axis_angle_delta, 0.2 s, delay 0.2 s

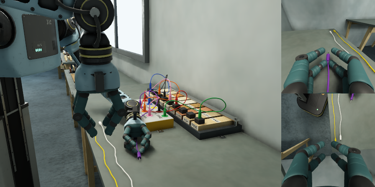R 445 -363 227, -4 8 -100, 91 42 0, 14, tips 19 -15 131, 19 15 131, -19 15 132, -19 -15 131. L 470 -81 28, 28 -92 -26, -96 -29 0, 14, tips 19 15 131, 19 -15 131, -19 -9 131, -19 9 130. Base. Camera 606 -792 419, -17 95 -27, 99 17 -2

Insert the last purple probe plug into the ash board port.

right position: 0.0 0.0 0.0; gripper: 1.4; thumb: 0.0 0.0 0.1; index: 0.0 0.0 0.0; middle: 0.0 0.1 0.0; ring: 0.0 0.0 0.0
left position: 0.0 0.0 3.3; rotation: 0.69 0.24 -0.68 1.4; gripper: 1.3; thumb: 0.0 0.0 0.0; index: 0.0 -0.1 0.0; middle: -0.3 1.0 -0.4; ring: -0.1 -0.9 -0.4
base: 0.0 0.0 0.0
